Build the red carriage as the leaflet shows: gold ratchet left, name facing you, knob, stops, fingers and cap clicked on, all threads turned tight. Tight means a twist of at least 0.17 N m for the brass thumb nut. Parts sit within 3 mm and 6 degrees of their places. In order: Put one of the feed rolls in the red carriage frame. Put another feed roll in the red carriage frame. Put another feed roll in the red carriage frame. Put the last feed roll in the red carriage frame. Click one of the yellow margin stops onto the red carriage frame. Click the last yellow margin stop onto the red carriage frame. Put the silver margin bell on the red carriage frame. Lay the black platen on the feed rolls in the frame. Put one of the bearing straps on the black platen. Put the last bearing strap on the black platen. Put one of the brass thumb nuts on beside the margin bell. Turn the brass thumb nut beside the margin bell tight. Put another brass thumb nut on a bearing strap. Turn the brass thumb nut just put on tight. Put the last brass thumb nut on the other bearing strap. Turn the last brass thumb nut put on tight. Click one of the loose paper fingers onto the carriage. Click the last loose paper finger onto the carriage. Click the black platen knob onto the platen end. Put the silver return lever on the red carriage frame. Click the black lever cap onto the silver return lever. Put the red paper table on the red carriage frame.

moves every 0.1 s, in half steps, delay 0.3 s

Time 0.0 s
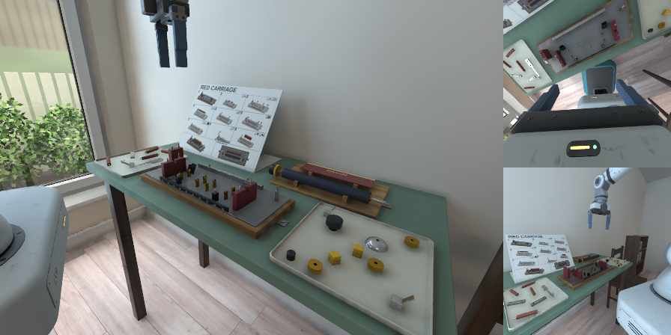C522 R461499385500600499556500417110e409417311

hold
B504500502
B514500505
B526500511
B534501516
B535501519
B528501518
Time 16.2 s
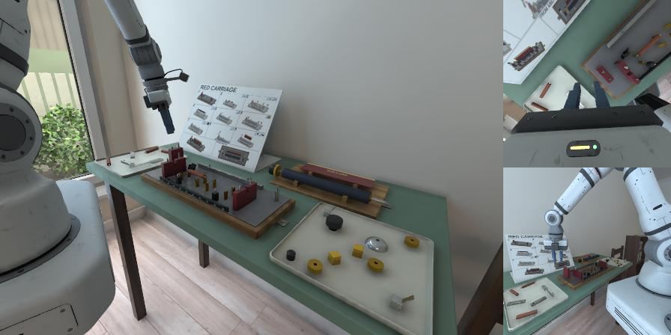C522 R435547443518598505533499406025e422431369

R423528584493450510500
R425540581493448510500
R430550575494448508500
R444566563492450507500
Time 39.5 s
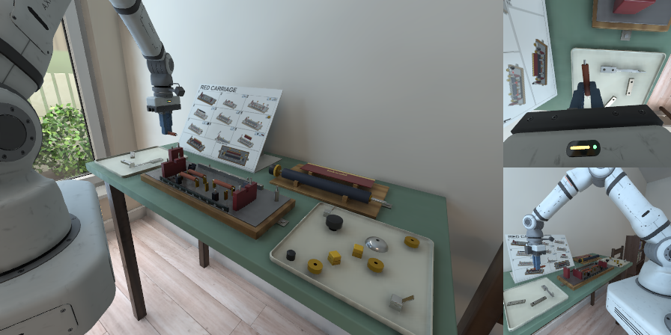C522 R429552458499600500452500412011e425440381

R566488407498504499500
R565492406498504499500
R565496406500504500500
R565500406500504500500
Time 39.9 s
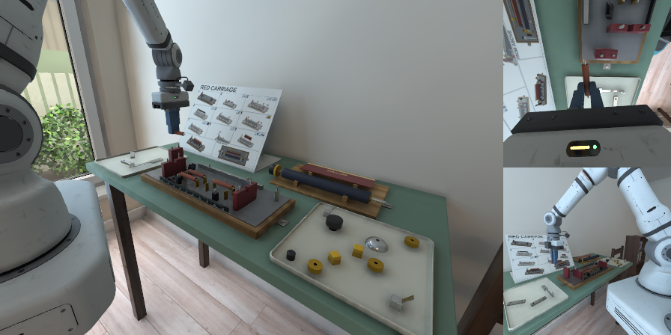C522 R442548440500600500449500414011e430431368

R566500407498504499500
R566504407498506499500
R565506409
R565510406500504500500
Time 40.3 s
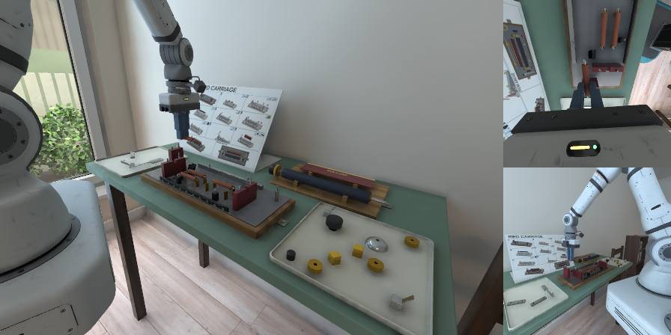C522 R455548421499600500447500415011e433425355

R565514406498504499500
R565520409498506499500
R561530414
R555544426498504499500
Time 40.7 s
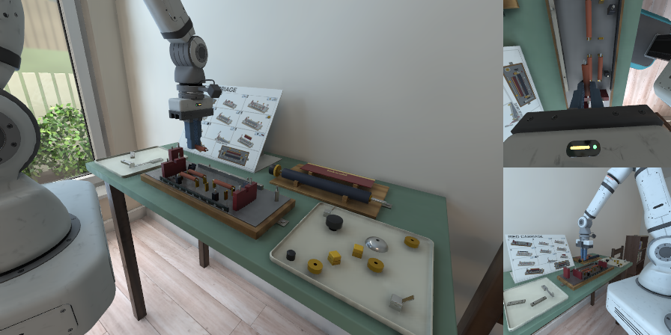C522 R468550402499600501444500417011e437423346

R544554440
R527552465498502499500
R512542484
R501524496
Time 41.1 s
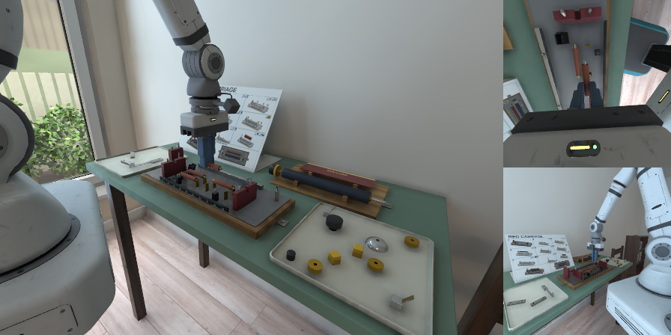C522 R478558386499600500442499419011e443423344

hold
hold
hold
hold
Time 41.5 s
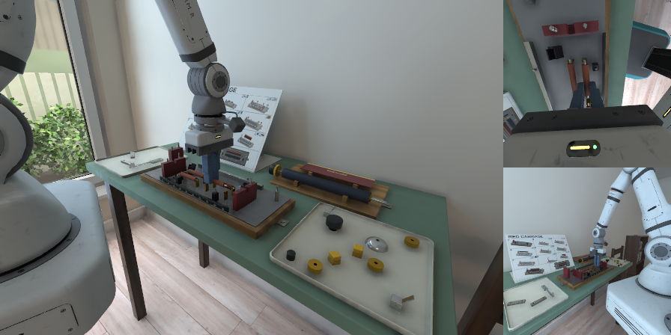C522 R480563384500600500442499419011e447425347

R502506501
R502512501
R502514501
R502514501
R500514500
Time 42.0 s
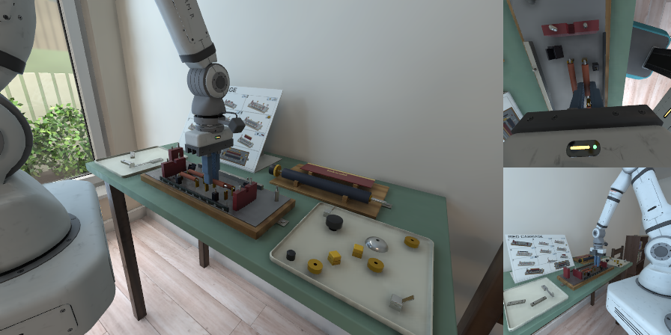C522 R480565385500600500442499419011e448426348

R500514500
R500508500
hold
hold
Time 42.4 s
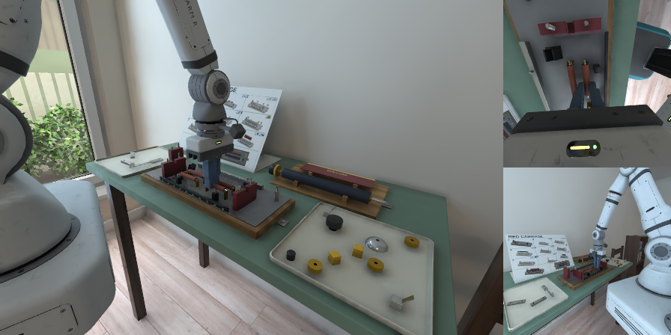C522 R480568385500600499441499419011e450427350

R500500500500500500510
R500500500500500500507
hold
hold
hold
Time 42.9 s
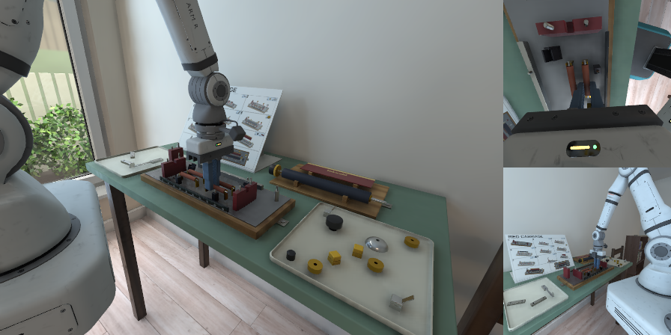C522 R480568385500600500441499419015e450427351

hold
R500482500
R502462497500504500500
R517440485500510500500
R535432471500516500504
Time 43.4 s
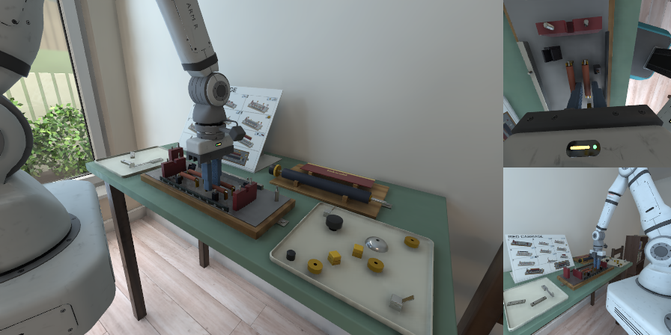C522 R480568385500600500442499419018e449427350

R560440455500522500500
R575456442500524500507
R585472432500524500500
R588482429500524500500
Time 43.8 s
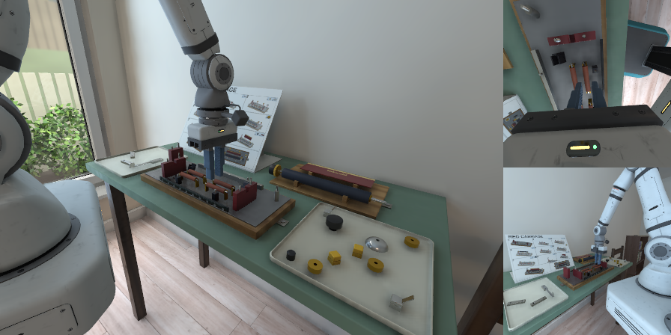C522 R484556381500600500435500424018e444423340

R590488428500526500500
R590494428498526499504
R590500428498524499500
R588504429498524499500
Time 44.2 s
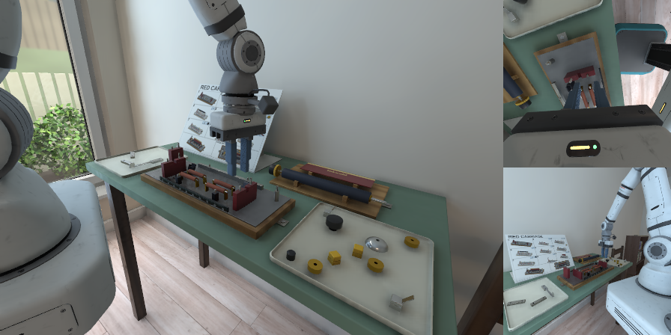C522 R501551368499600501423500436025e449423334

R589510430498524499500
R589516430498524499500
R588528431498524499500
R584538433498524499500
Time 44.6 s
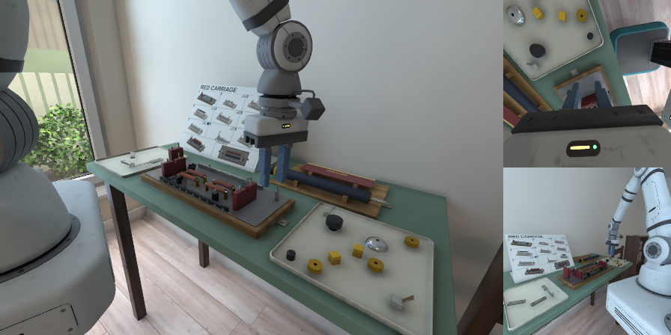C522 R519550353499600501413500450029e459426330

R571556444498524499500
R555568454500522500500
R534566473500518500500
R517550488498512499500
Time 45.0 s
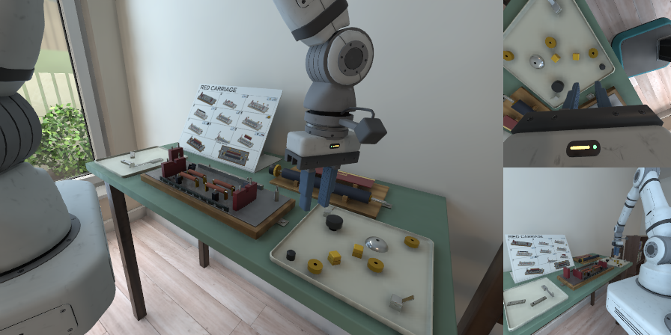C522 R537558338499600500405500467029e473433327

R504526498498506499500
hold
hold
hold
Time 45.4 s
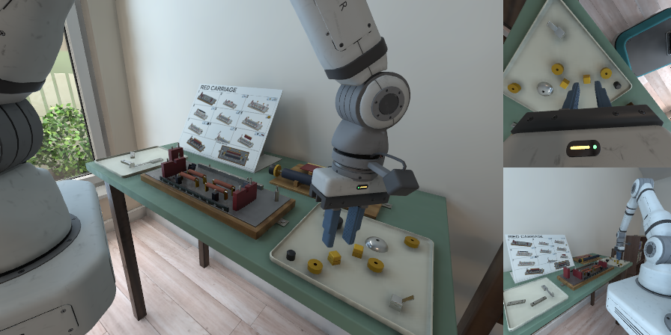C522 R542568335499600500403499476029e482439326

hold
R500512500500498500500
R497524500500496500500
R497530500500496500500
R500526500
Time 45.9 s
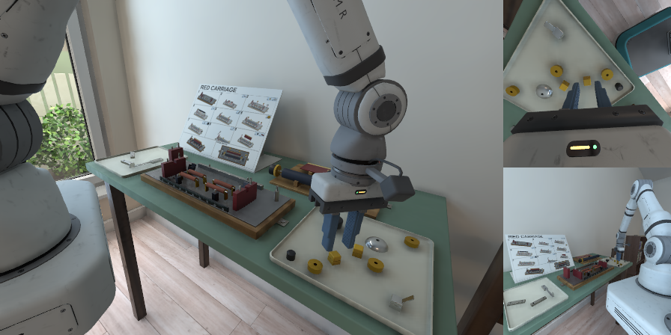C522 R542569335499600500403499476029e482439326

R500522500
R500520500
hold
R500504500
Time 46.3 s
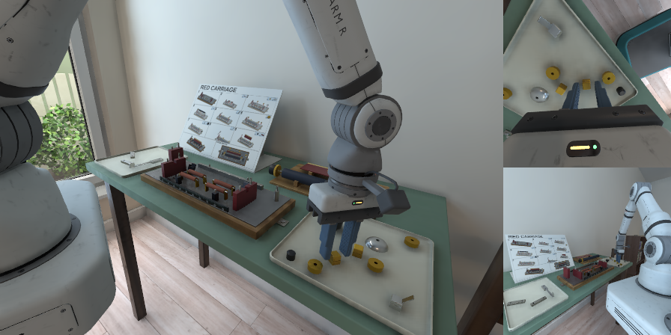C522 R542574335499600500403499474029e486442327

hold
R500500500500498500471
hold
hold
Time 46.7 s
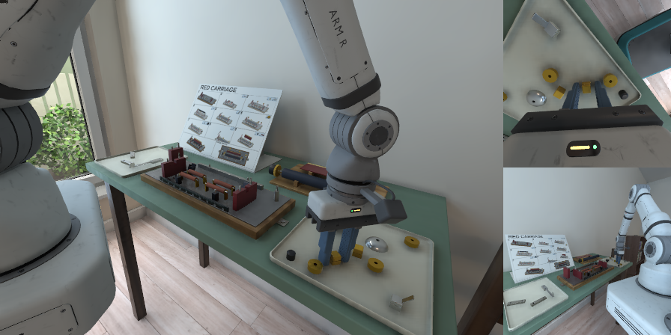C522 R542576335499600500403499474029e487443327

hold
hold
hold
hold
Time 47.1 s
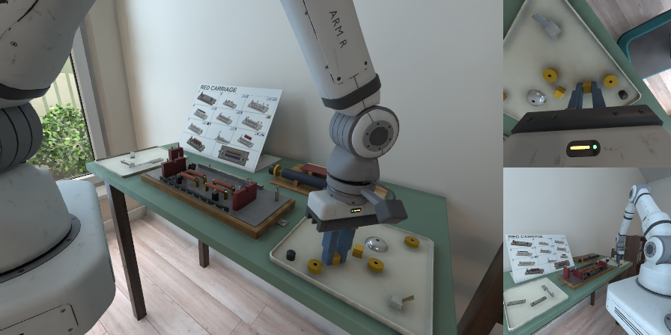C522 R542576335499600500404499474015e487443327

hold
R500482500
R499462502500498500500
R492438514501490498500
R481428528500482500500
R468430551500478500500
R456442570500476500500
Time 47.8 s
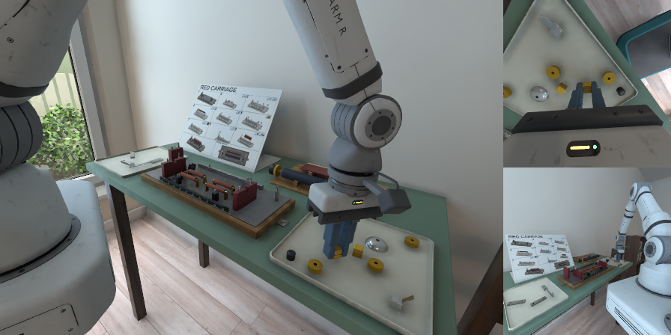C522 R541570336500600500404500471015e482439327

R448458581500476500500
R443470587500476503500
R443484590500476503500
R445490591502476501500
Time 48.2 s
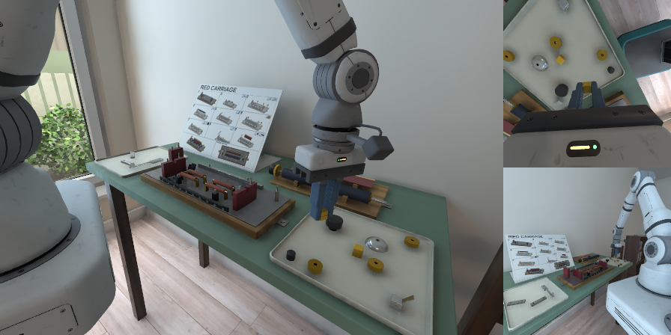C522 R534558348500600500410500456015e470432331

R442496592500476500500
R442498592500476500500
R442502592502476501500
R442506592502476501500
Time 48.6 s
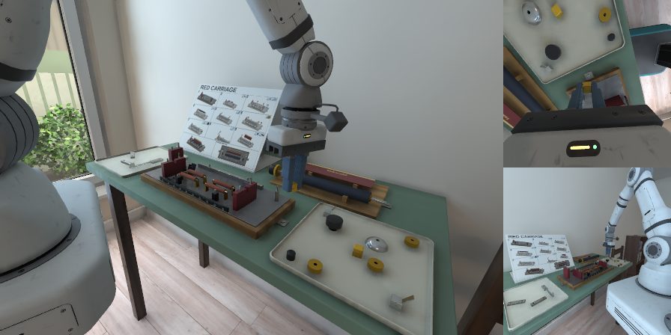C522 R522555366500600499419499442015e464429338

R442510592502476501500
R443514590502476501500
R451520581502478501500
R459528567502480501500
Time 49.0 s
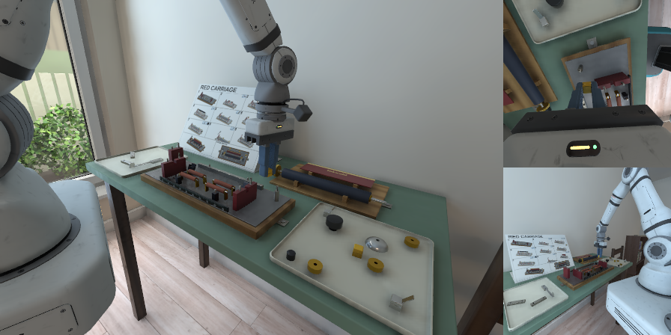C522 R511556385500600499430499429015e459430347

R473534542500486500500
R487532520500492500500
R496520505
hold
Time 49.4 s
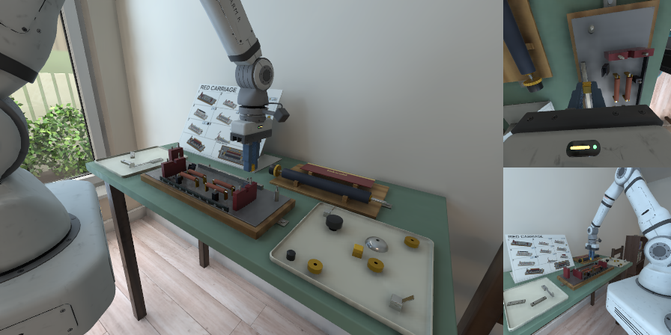C522 R502562399499600499440499420015e459433355

hold
hold
R500506500
R500510500
R500514500
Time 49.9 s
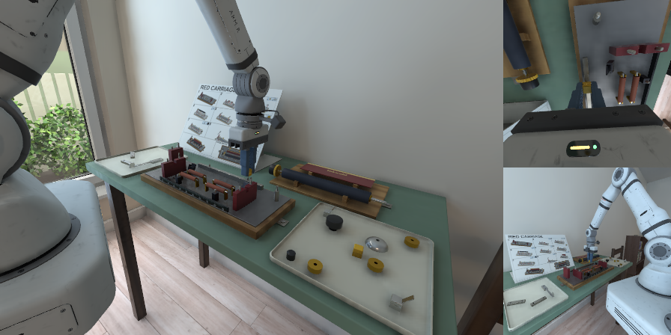C522 R502564399499600499441499419015e460434357

R500512500501500498500
R500508500
hold
hold
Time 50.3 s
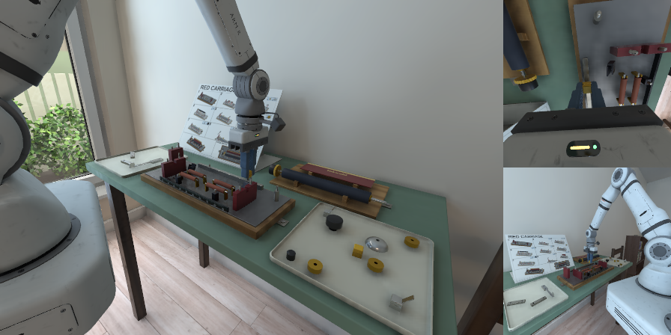C522 R502566399499600499441499419015e461435358

hold
R500508500
R500518500
R500526500
R500528500
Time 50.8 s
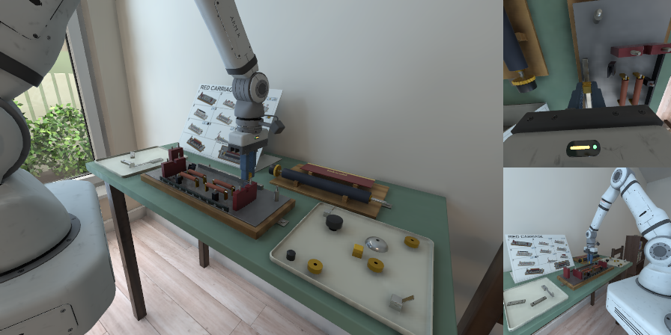C522 R502567399500600500441500419015e461435358

R500530500
hold
hold
R500522500
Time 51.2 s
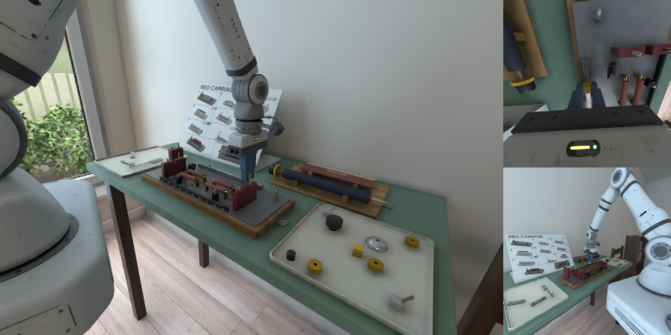C522 R502568399500600500441500419015e462435359

R500512500
R500504500
R500498500
R500496500
hold
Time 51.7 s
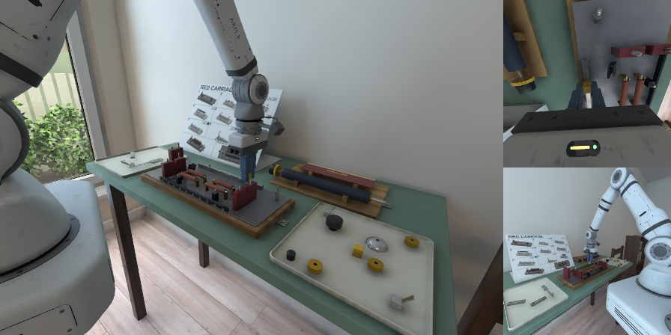C522 R502568399500600500441500419015e461435358

hold
R500496500500500500511
hold
hold
hold
